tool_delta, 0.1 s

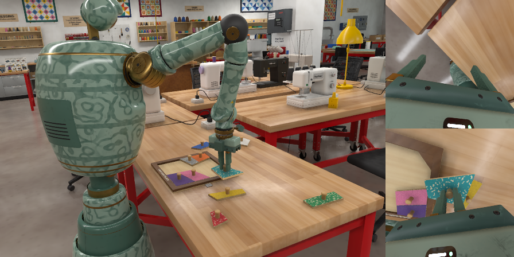R 98 470 1027, 0 100 -1, 79 -1 -61, 16. L -442 411 1685, 0 100 1, 86 1 -51, 110. Base. Camera 547, -1 29 96, 100 5 0

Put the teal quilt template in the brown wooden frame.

R534448499501501445484 L500500500500500500500 B500500500
